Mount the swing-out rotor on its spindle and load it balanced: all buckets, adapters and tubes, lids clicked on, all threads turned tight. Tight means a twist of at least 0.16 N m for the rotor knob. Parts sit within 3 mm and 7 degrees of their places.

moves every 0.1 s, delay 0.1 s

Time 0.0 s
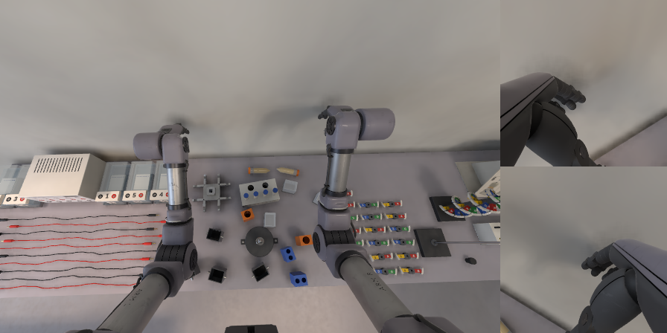C569 R569644337500600500498500600096t515488623i526605624m505606625r484606622l460602603e559641247 L439667336500600500502500400096t515512623i526395624m505394625r484394622l460398603e453644237

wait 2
Rr501490501l500498501
Rr504458494l505476507
Rr505437467l511447495
Rr503450447l512441467
Rr501479455l507463454
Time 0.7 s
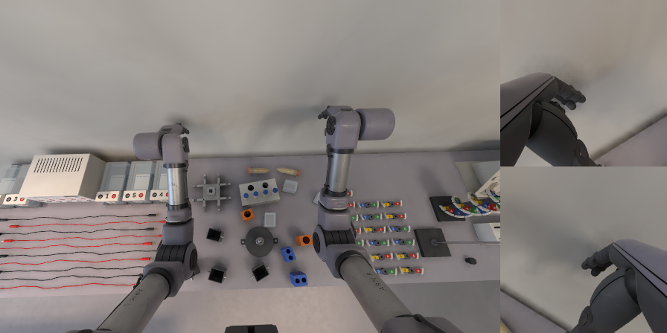C569 R569644336500600500498500600096t515488623i526605624m505606625r488561613l466573609e559641247 L439667336500600500502500400096t515512623i526395624m505394625r484394622l460398603e453644237

Rl501491467
Rr500501493l499502485
Rl500501494
R502497499500499500500 L495504493499499501500
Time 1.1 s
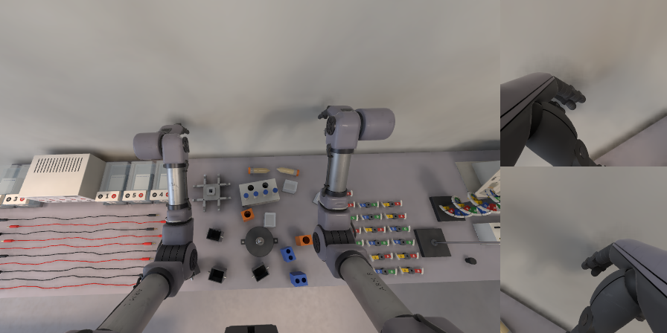C569 R569644336500600500498500600096t515488623i526605624m505606625r489540568l473538563e559641247 L439667336500600500502500400096t515512623i526395624m505394625r484394622l460398603e453644237

R504493498500498500500 L488510483498498504500
R512504493500494500500t500503501i500497501m500496500 L475519464495496508500
R521526489500489500500t500507501i499493501m500493500 L463526444493495512500
R529546484500485500500t500510501i499490501m500490500 L453528422490494517500
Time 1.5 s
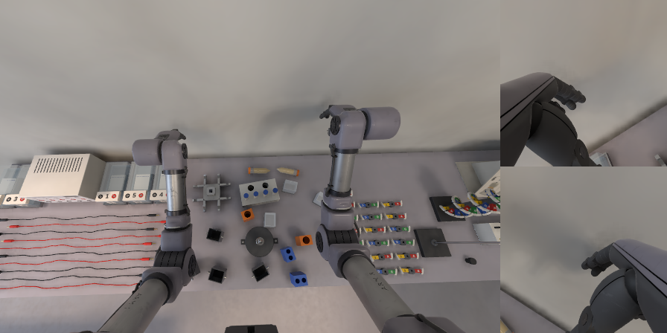C569 R571643336500600500494500600096t515488623i526605625m505605625r489540566l473537560e563641247 L434670329495600497505497400096t515512623i526395624m505394625r484394622l460398603e451647231

R532554482500484500500t500511500i499490500m500490500 L449524409489494520500
R534556482500483500500t500510500i499491500m500489500 L448514401488495522500
R533556481500483501500i499491500m500490500 L451503397487497523500
R534557482500482501500t500518500i499492500m500491499r500500498l500500498 L456490399487498524500
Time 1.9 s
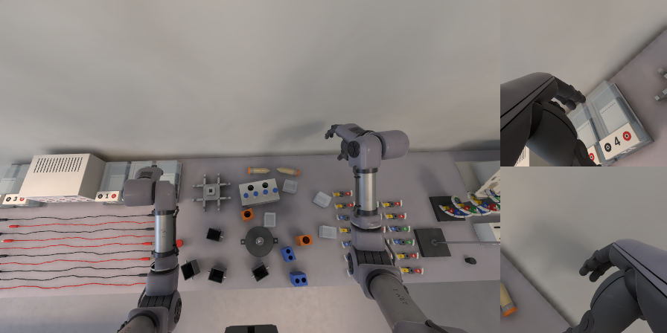C569 R584663329501600500472501596075t515502624i525591626m505592625r489540566l473537560e585644231 L412680293470594482515486402096t515512623i526395624m505394625r484394622l460398603e442652202

R534557481500482500500t500503500i500501500m500499500r500500499l500500499 L463480405487500523500
R533555483501483500500t500501500i500501500m500499500 L471473419488501521500
R530550484501485500500t500496500i500499500r500500501l500500501 L479470434490502518500
R525540488501488500500i500498500 L486473452493502514500
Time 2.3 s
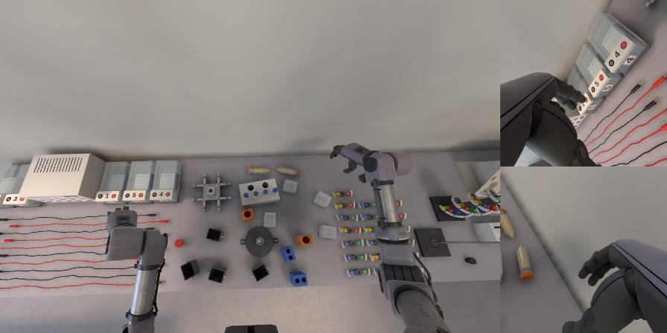C569 R597687321500600499448501585062t515510624i524588626m505586625r489540565l473537559e599640222 L395672254443575468522476405096t515512623i526395624m505394625r484394622l460398603e431643168

R517527492500492500500 L492480468495502509500
R509514496500496500500 L495489484497501505500
R503505499500498500500 L498495494
hold
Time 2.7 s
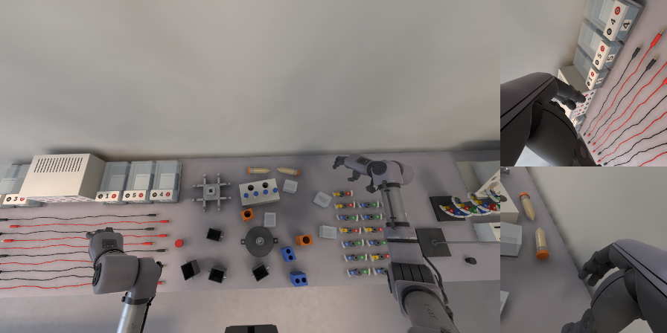C569 R605699317500600500438500578061t515509625i524586626m505585625r489540566l473537560e603638223 L391663239432564465523473406096t515512623i526395624m505394625r484394622l460398603e426634154

hold
hold
B497500503
B491500511
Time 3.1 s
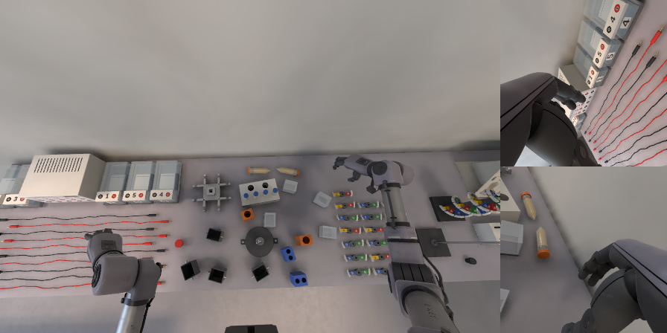C569 R605699317500600500437500578061t515509625i524586626m505585625r489540566l473537560e603638223 L390663239432564465523473407096t515512623i526395624m505394625r484394622l460398603e426634154

B481499523
B470498536
B461498548
B453497556
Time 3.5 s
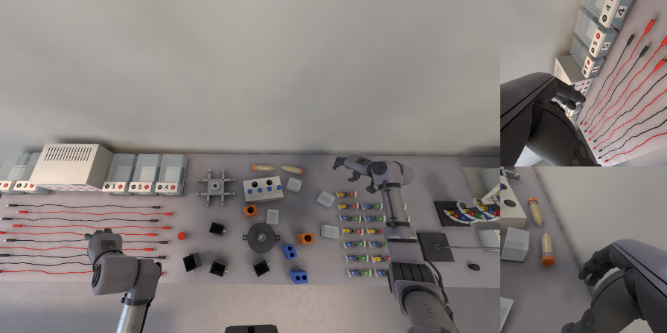C569 R599700319500600500435500576061t515509625i524586626m505585625r489540566l473537560e600639225 L387664235433564463526473407096t515512623i526395624m505394625r484394622l460398603e425635151

B446496565
B440495573
B437495577
B435494579
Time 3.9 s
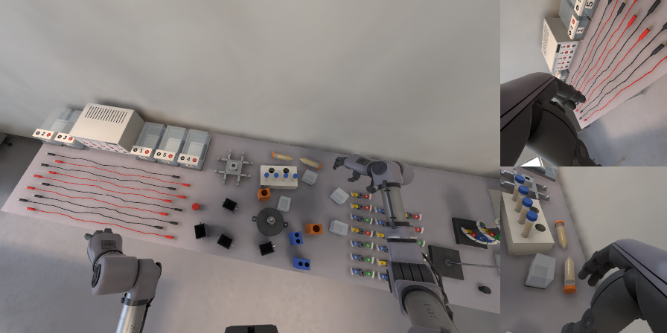C569 R599701320500600500434500575061t515509625i524586626m505585625r489540566l473537560e600639226 L387664233433564462527473408096t515512623i526395624m505394625r484394622l460398603e427635150

B433494581
B433493582
B435494579
B437494576
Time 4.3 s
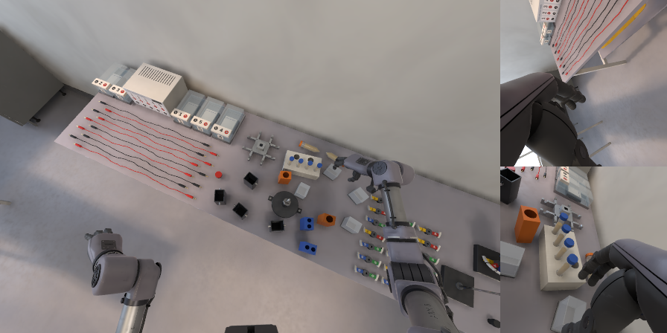C569 R598703320500600499434500575061t515509625i524586626m505585625r489540566l473537560e600641226 L387666233433564462527473408096t515512623i526395624m505394625r484394622l460398603e426637150

B442495571
B450496561
B457497554
B465498543
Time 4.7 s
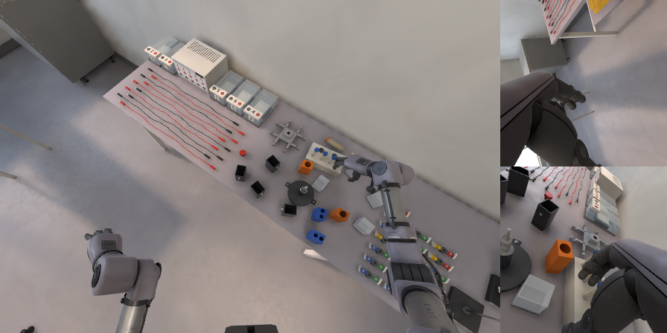C569 R600701316500600500435500576061t515509625i524586626m505585625r489540566l473537560e601639222 L388664232433564463526473407096t515512623i526395624m505394625r484394622l460398603e426635148

B475499531
B484500519
hold
hold
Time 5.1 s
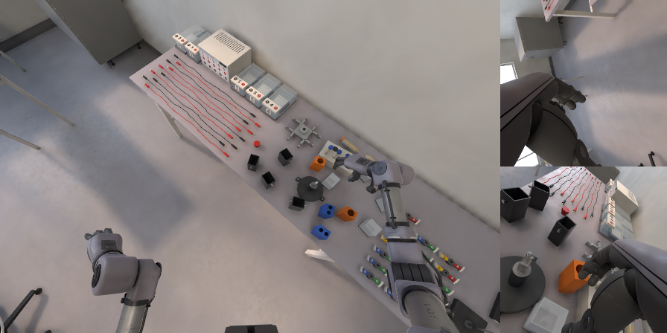C569 R600701320500600500437500577061t515509625i524586626m505585625r489540566l473537560e598639226 L386664241432564464524473407096t515512623i526395624m505394625r484394622l460398603e423635157

hold
hold
hold
hold
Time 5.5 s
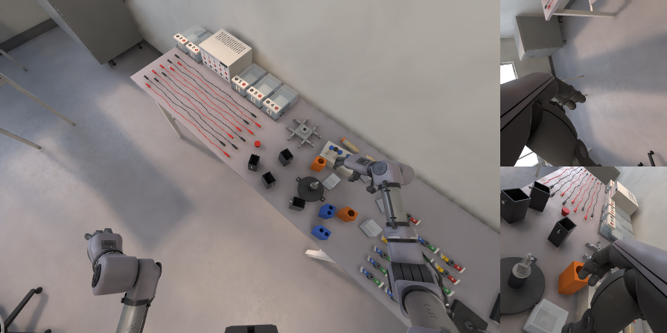C569 R601700321500600500437500578061t515509625i524586626m505585625r489540566l473537560e599639226 L386664242432564464523473407096t515512623i526395624m505394625r484394622l460398603e423635158

hold
R500503500 L500503500
R500510500e500509500 L500510500e500509500
R500518500e500518500 L500518500e500518500
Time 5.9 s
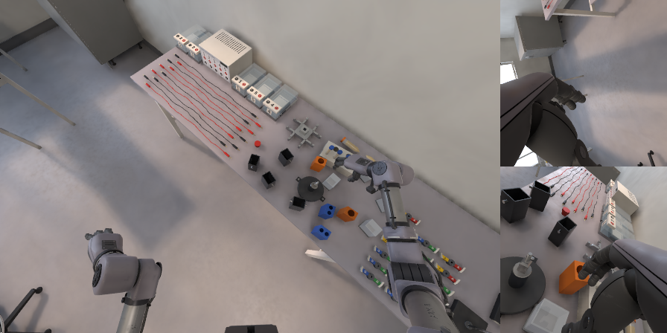C569 R601701321500600500437500578061t515509625i524586626m505585625r489540566l473537560e599639227 L386665242432564464523473407096t515512623i526395624m505394625r484394622l460398603e423635158

R499524500e500523500 L500524499e500523500
R500524500e499523501 L500524500e501522500
R500523500e500522500 L500523500e501522500
R500516500e502520499 L500516500e498521501
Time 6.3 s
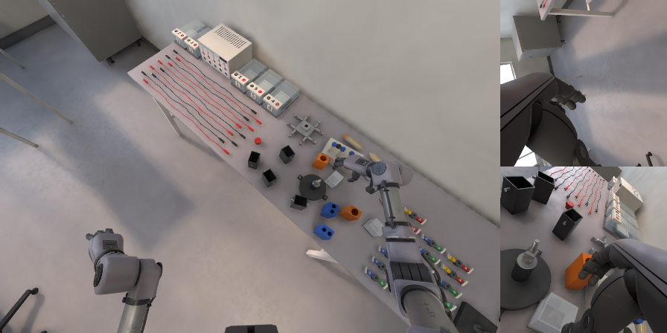C568 R604703327500600500437500578061t515509625i524586626m505585625r489540566l473537560e601640233 L389667249431564465523473407096t515512623i526395624m505394625r484394622l460398603e426636164

hold
hold
hold
L500501500
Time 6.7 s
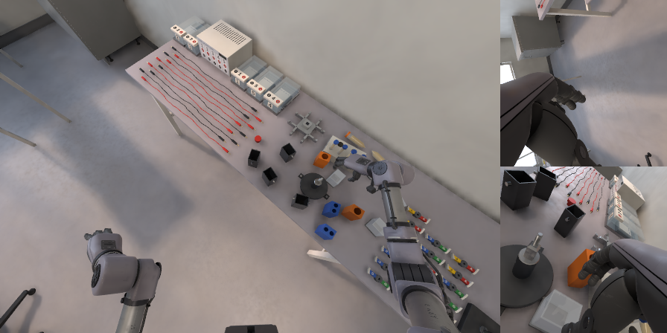C569 R599704322500600500435500576061t515509625i524586626m505585625r489540566l473537560e599643228 L386668239432564463525473407096t515512623i526395624m505394625r484394622l460398603e424639155

hold
R500502500
R500506500
R499510501
R499512501
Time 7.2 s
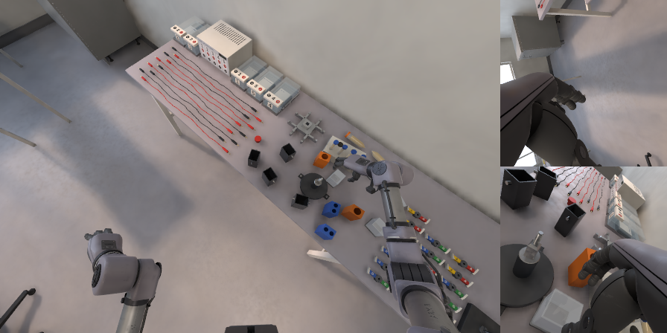C569 R599705322500600500436500576061t515509625i524586626m505585625r489540566l473537560e599643228 L386668239432564463525473407096t515512623i526395624m505394625r484394622l460398603e424639155

R499511501
R500507500
hold
R500500500500499500500
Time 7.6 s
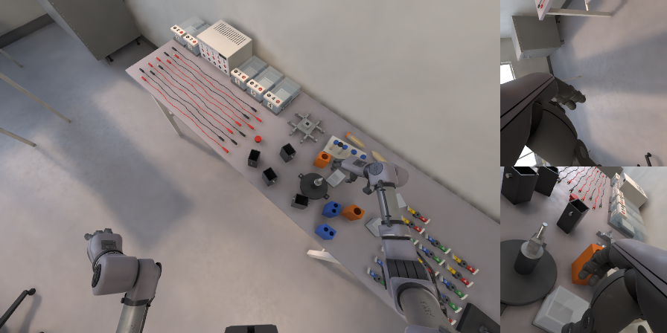C569 R599710322500600500435500576061t515509625i524586626m505585625r489540566l473537560e596644230 L386668239432564463525473407096t515512623i526395624m505394625r484394622l460398603e424639155

hold
hold
hold
R500501500
R501505501500499499500
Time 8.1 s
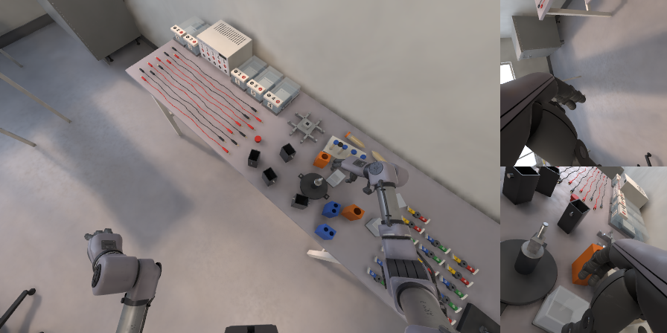C569 R599710322500600500435500576061t515509625i524586626m505585625r489540566l473537560e596644230 L386668239432564463525473407096t515512623i526395624m505394625r484394622l460398603e424639155

R501511502500497499500
R501519502500497500500
R501523501500497500500
R501521500
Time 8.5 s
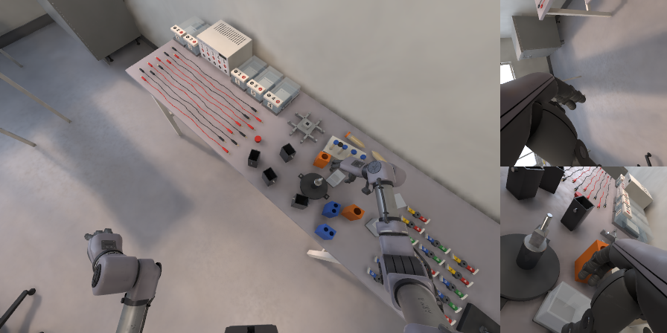C569 R599714323500600500433500574061t515509625i524586626m505585625r489540566l473537560e595644233 L386668239432564463525473407096t515512623i526395624m505394625r484394622l460398603e424639155

R500516500t500501500m500498500
R499509500t500504500i500497500m500495500
R500503500
Rt500504500i500497500m500495500
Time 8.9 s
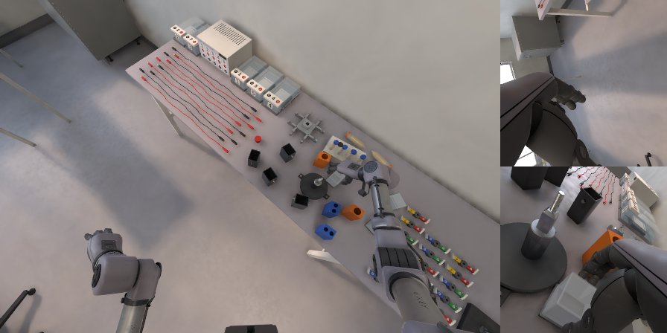C569 R599721323500600500431500573059t515510625i524585626m505583625r489540566l473537560e592644237 L386668239432564463525473407096t515512623i526395624m505394625r484394622l460398603e424639155

Rt500504500i500496500m500495500
Rt500504500i500496500m500495500
Rt500504500i500495500m500495500
Rt500504500i499495500m500495500
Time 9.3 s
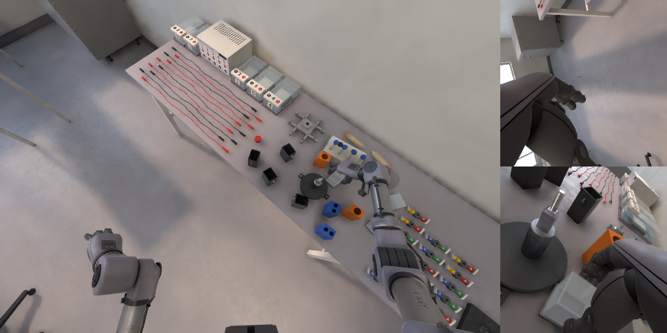C569 R599721323501600500431500573048t515515625i523580626m505577625r489540566l473537560e592644237 L386668239432564463525473407096t515512623i526395624m505394625r484394622l460398603e424639155

Rt500499500i499494500m500501500
Ri499494500
Rt500503499i500498499m500498499
Rt501513499i500496499m500494499r500500498l500500498
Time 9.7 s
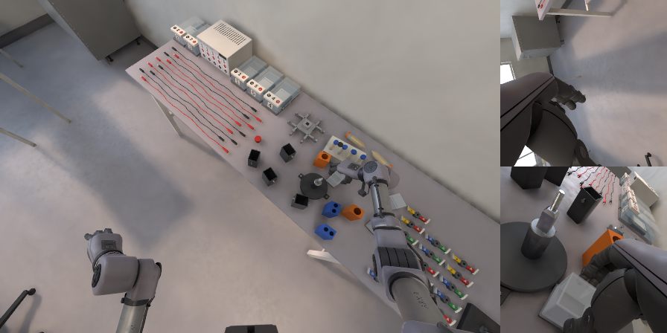C569 R599721323501600500431501573047t515514625i523574626m505576625r489540566l473537560e592644237 L386668239432564463525473407096t515512623i526395624m505394625r484394622l460398603e424639155

Rt501520497i500493498m500491498r500500497
Rt501521496i499491498m500491498r500500497l500500497
R500499500i499489498m500490497r500500497
R500493500r500500497l500500498
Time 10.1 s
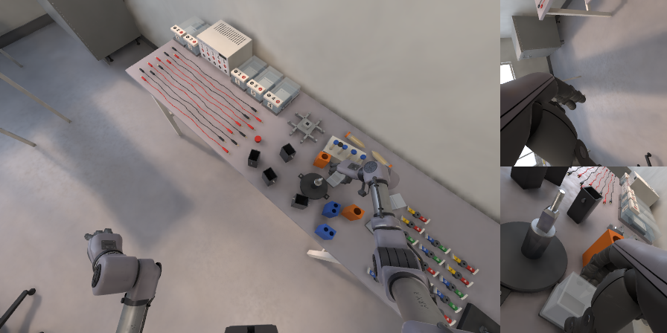C569 R599721323501600500431501573043t515517624i523575625m505575625r489540563l473537557e592644237 L386668239432564463525473407096t515512623i526395624m505394625r484394622l460398603e424639155

R503484498r500500497l500500498
R514476490r500500497l500500498
R526472480500501500500
R539482470500502501500t502519496r500501497l500501498
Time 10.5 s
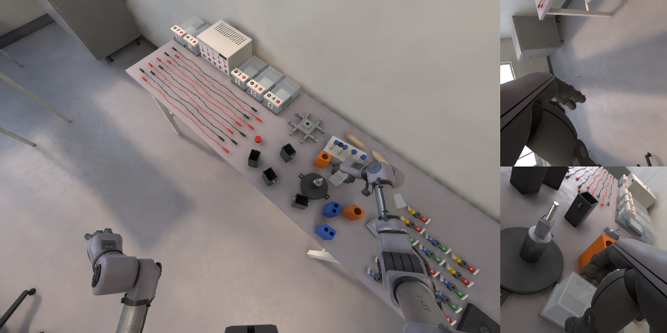C569 R601715322501600500431501573042t515517624i523574625m505574625r489540560l473537555e596643232 L386668239432564463525473407096t515512623i526395624m505394625r484394622l460398603e424639155

R547494463500502501500
R552500459
R551501460500502500500r500501499l500501498
R548504464
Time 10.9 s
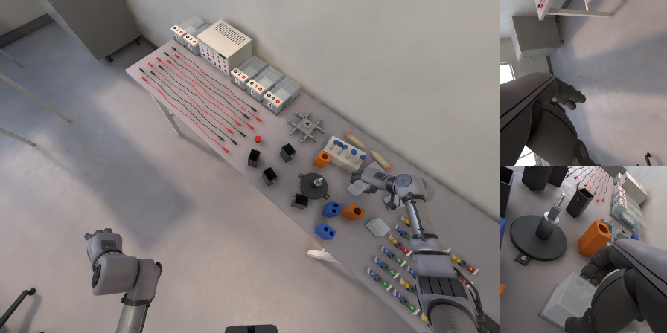C569 R620710308500600500433500574043t515517624i523574625m505574625r488541557l473538553e612635220 L386668239433564463525473407096t515512623i526395624m505394625r484394622l460398603e424639155

R543507467500502500500
R527512479
R511514491
R501511499
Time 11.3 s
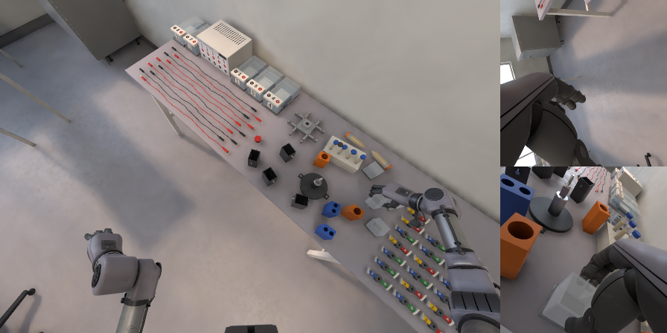C569 R637713295501600500435500576043t515516624i523574625m505574625r488542556l472539551e621627215 L387668239432564463525473407096t515512623i526395624m505394625r484394622l460398603e424639155

hold
hold
hold
R500505500t503520497r500501500l500501500
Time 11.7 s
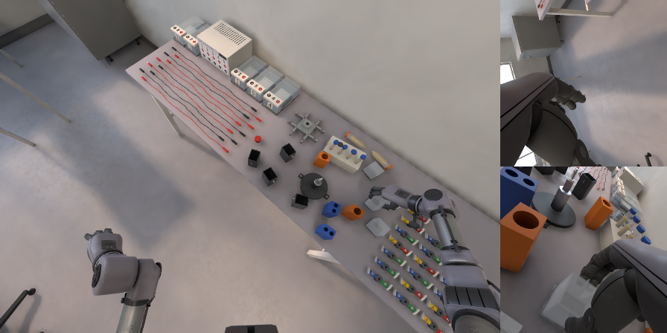C569 R637716294500600500435500576043t515516624i523574625m505574625r488542556l472539551e619628217 L386668239432564463525473407096t515512623i526395624m505394625r484394622l460398603e424639155

R500511500
R499513500
R499510500500500499500
R500506500
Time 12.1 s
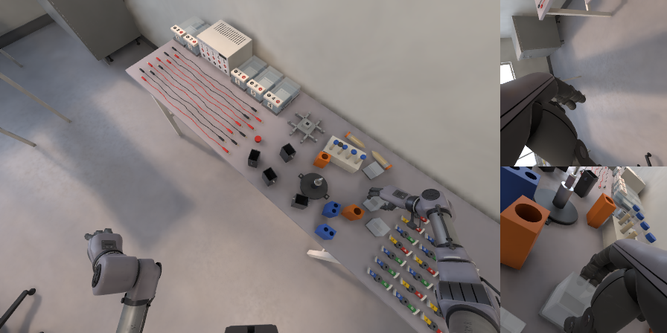C569 R637719294500600500435500576042t516516624i523574625m505574625r488543556l472540551e617630220 L386668239432564463525473407096t515512623i526395624m505394625r484394622l460398603e424639155

hold
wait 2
Rt501515498i499493499m500492499
Rt500505500i500497500m500497500
Rt500499500i500501500m500501500
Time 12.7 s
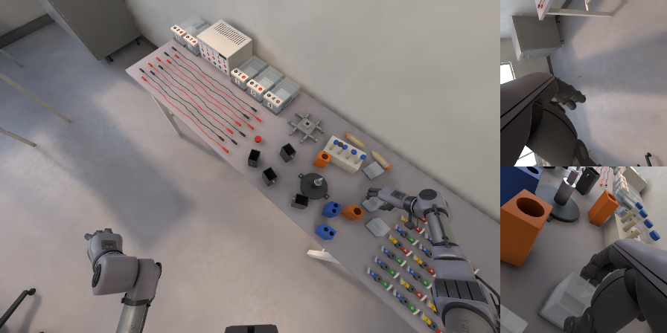C569 R637721294501600500435501576044t515515625i523575626m505574625r488543556l472540551e616631220 L386668239432564463525473407096t515512623i526395624m505394625r484394622l460398603e424639155

R500500500
Ri500501500
Rt501500500i500501500m500501500
Rt500498500i500503500m500503500
Rt500495500i501506500m500506500r500499503l500499502
Rt499497500r500499505l500498505
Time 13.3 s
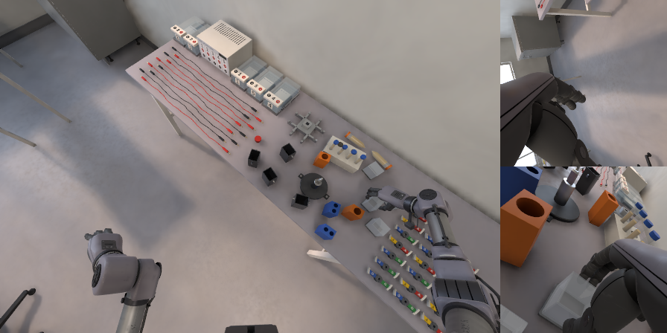C569 R637721294501600500435501576049t516513625i523578625m505578625r488543556l472540551e616631220 L386668239432564463525473407096t515512623i526395624m505394625r484394622l460398603e424639155

Ri500503500r500499505l501498506
R500499500t500501500r500499505
R499493500r500499504l500500503
R498485500t500501500r500499504l500500502
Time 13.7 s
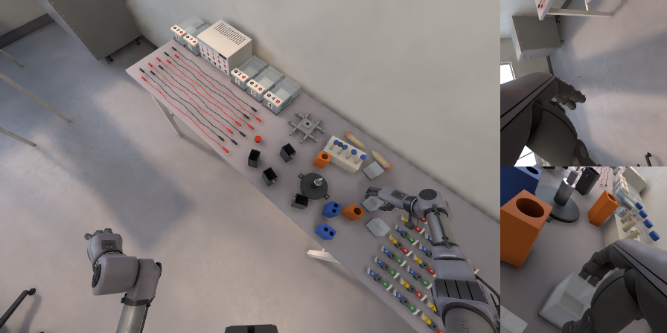C569 R637721295501600500435501576055t515511625i524582625m505582625r489541563l473538557e616631220 L386668239432564463525473407096t515512623i526395624m505394625r484394622l460398603e424639155

R491474498500498500500
R481466496500495500500
R464468493500491501500t500505500i500497500m500498500
R450475491500488501500t500501500i500499500m500499500
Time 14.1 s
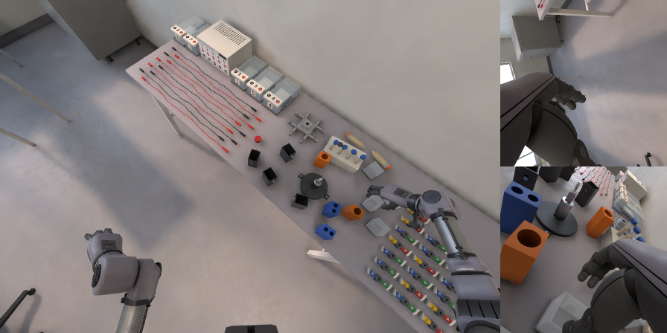C569 R632709293502600500432501573055t515512625i524582625m505582625r489541566l473538559e622626212 L386668239432564463525473407096t515512623i526395624m505394625r484394622l460398603e424639155

R443480490500486501500
R443482490500485501500
R443482490500485501500
R443483490499486501500
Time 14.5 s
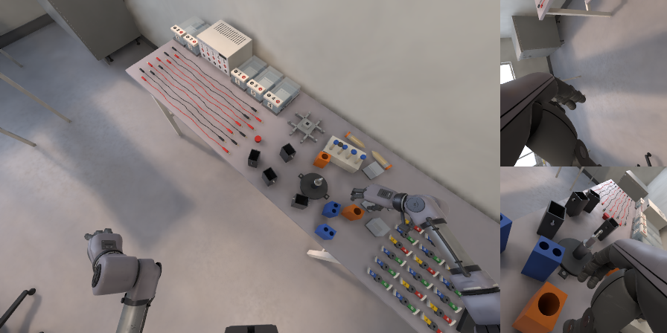C569 R609701289501600500419501558052t515513625i524581625m505581625r489541566l473538559e625621203 L386668239432564463525473407096t515512623i526395624m505394625r484394622l460398603e424639155

R446486491499487501500
R456492493500489501500
R471501496500493501500
R487509498500497501500
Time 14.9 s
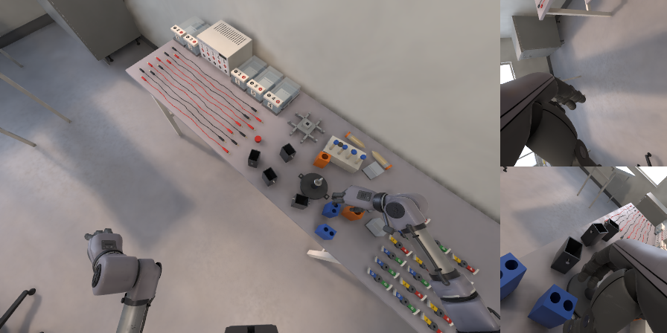C569 R588696285501600500410500543052t515513625i524581625m505581625r489541566l473538559e620627199 L386668239432564463525473407096t515512623i526395624m505394625r484394622l460398603e424639155

R497509500
R500504500
hold
hold
R500505500
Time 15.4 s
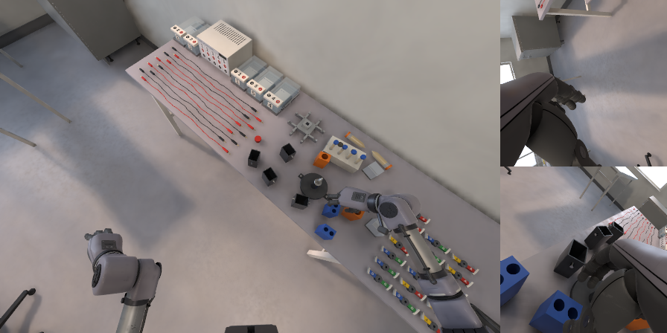C569 R586699285500600500409500542052t515513625i524581625m505581625r489541566l473538559e616632199 L386668239432564463525473407096t515512623i526395624m505394625r484394622l460398603e424639155

R501512500
R500520500
R500524500
R500522500
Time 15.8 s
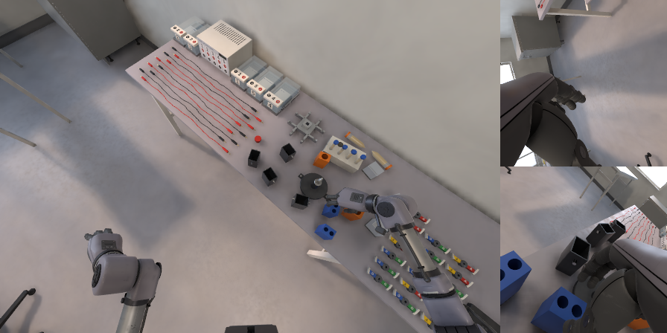C569 R587703285500600500409500542052t515513625i524581625m505581625r489541566l473538559e612635199 L386668239432564463525473407096t515512623i526395624m505394625r484394622l460398603e424639155

R500515500t500501500i500498500m500498500
R500508500t500505500i500495500m500495500
hold
Rt500505500i500495500m500495500
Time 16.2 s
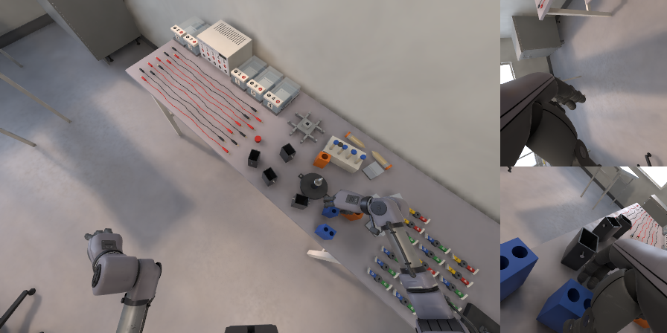C569 R587710285500600500409500542049t515514625i523579626m505579625r489541566l473538559e607639200 L386668239432564463525473407096t515512623i526395624m505394625r484394622l460398603e424639155

Rt500504500i499495500m500495500
Rt500504500i499495500m500495500
Rt500504500i499495500m500495500
Rt500500499i499494500m500495500
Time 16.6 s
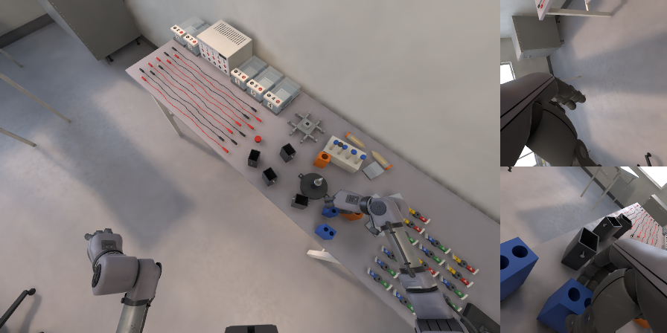C569 R587710285500600500409500542037t515519625i523572626m505572625r489541566l473538559e607639200 L386668239432564463525473407096t515512623i526395624m505394625r484394622l460398603e424639155

Rt500504499i500498499m500499499
Rt501512498i500496499m500497499r500500498l500500499
Rt501520496i500494498m500495498r500500497l500500497
Ri499492498m500493498
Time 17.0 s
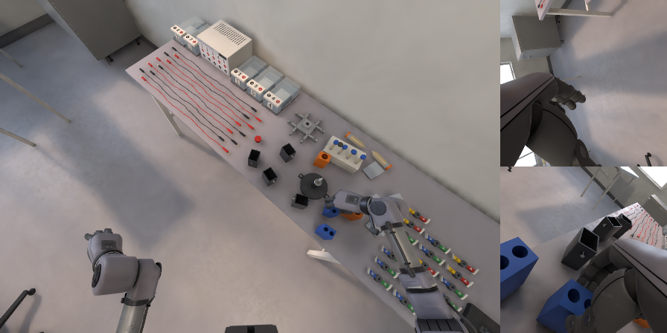C569 R587710285500600500409500542035t515520624i523570625m505571625r489541565l473538559e607639200 L386668239432564463525473407096t515512623i526395624m505394625r484394622l460398603e424639155

R500499500t501518496i499491498m500491497r500500497l500500498
R500491500r500500497l500500498
R502481502l500500498
R509464506t502518496r500500497l500500498
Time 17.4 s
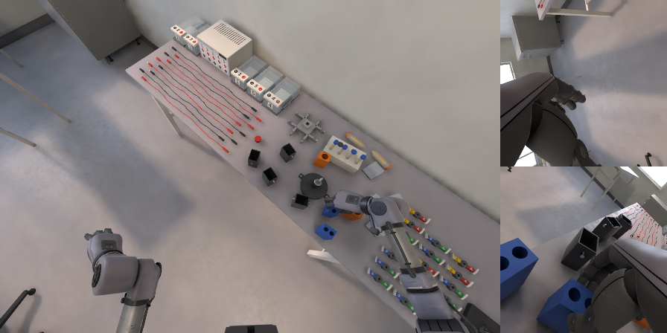C569 R586709285500600500409500542034t514521624i523570625m505571625r489541561l473538556e608638200 L386668239432564463525473407096t515512623i526395624m505394625r484394622l460398603e424639155

R517452511
R529448519r500501497l500501498
R539452527499500500500
R545459532
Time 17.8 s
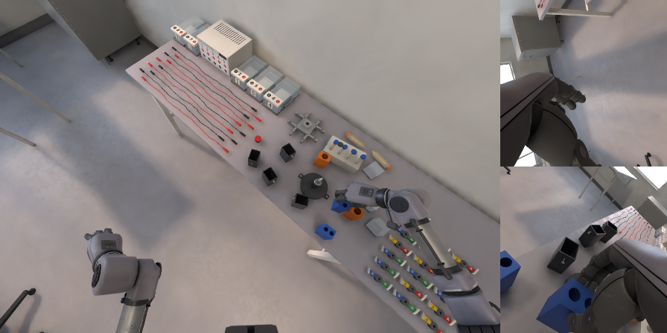C569 R593692289500600500409500542034t515521624i523570625m505571625r488541558l473538553e623624204 L386668239432564463525473407096t515512623i526395624m505394625r484394622l460398603e424639155

R548468533r500501499l500501499
R541499527
R531532521
R513555510
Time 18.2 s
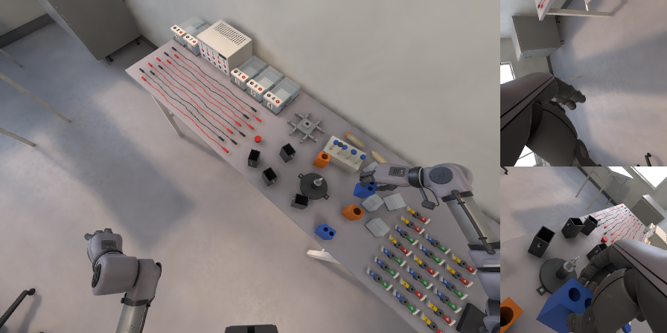C569 R612680302500600500409500542034t515521624i523570625m505571625r488542556l472539552e628617216 L387668239432564463525473407096t515512623i526395624m505394625r484394622l460398603e424639155

R504560503
R500548499
R499531499
R499515500
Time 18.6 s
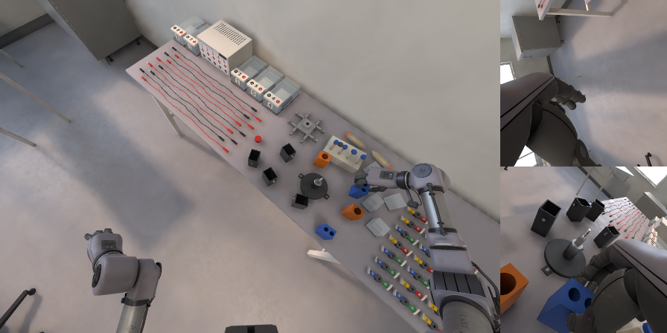C569 R615701305499600499409500542034t515521624i523570625m505571625r488542556l472540552e615632225 L386668239432564463525473407096t515512623i526395624m505394625r484394622l460398603e424639155

hold
hold
hold
R501506499t503518496i499491498r500501499l500501499
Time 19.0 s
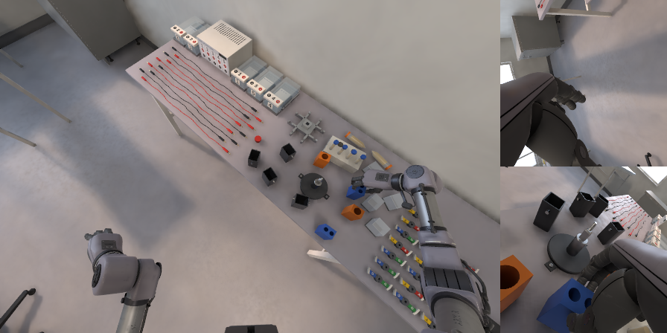C569 R615705305500600499409500542034t515521624i523570625m505571625r488542556l472540552e612633226 L386668239432564463525473407096t515512623i526395624m505394625r484394622l460398603e424639155

R501511499500501501500
R500513499
R500510500
R500506500
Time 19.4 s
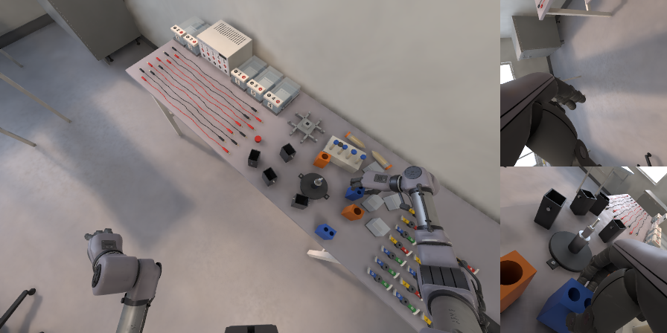C569 R615709305499600499410499543034t516521624i523570625m505570625r488543555l472540551e611634227 L386668239432564463525473407096t515512623i526395624m505394625r484394622l460398603e424639155

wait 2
Rt501509498i500495499m500496499
Rt499500500i500499500m500499500
Rt500499500i500501500m500501500
hold
